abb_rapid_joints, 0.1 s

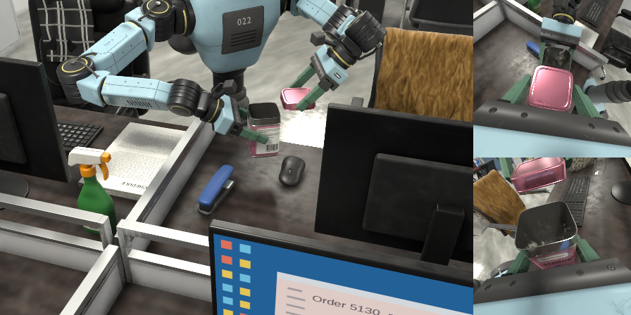R joints 70 63 -71 109 -65 40 -38, 485 -161 148, 33 81 -49, 92 -38 -1, 74. L joints 88 -5 -48 39 96 -100 115, 525 -82 240, -27 -61 -74, -92 40 1, 81. Torso joints 126. Camera 1414 -722 851, -71 38 -59, 47 88 -1
T_ROB_R: MoveAbsJ [70.0,63.4,-71.3,109.1,-64.7,39.9,-38.3], vmax, fine, tool0;
T_ROB_R: g_MoveTo 73.8;
T_ROB_L: MoveAbsJ [88.1,-4.8,-48.4,39.1,96.1,-99.6,114.5], vmax, fine, tool0;
T_ROB_L: g_MoveTo 80.7;
Set_torso [125.7];

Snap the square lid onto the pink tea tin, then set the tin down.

T_ROB_R: MoveAbsJ [70.0,63.5,-71.2,109.1,-64.6,39.9,-38.4], vmax, fine, tool0;
T_ROB_R: g_MoveTo 63.6;
T_ROB_L: MoveAbsJ [85.4,-4.6,-48.1,45.6,95.5,-96.5,119.0], vmax, fine, tool0;
T_ROB_L: g_MoveTo 71.1;
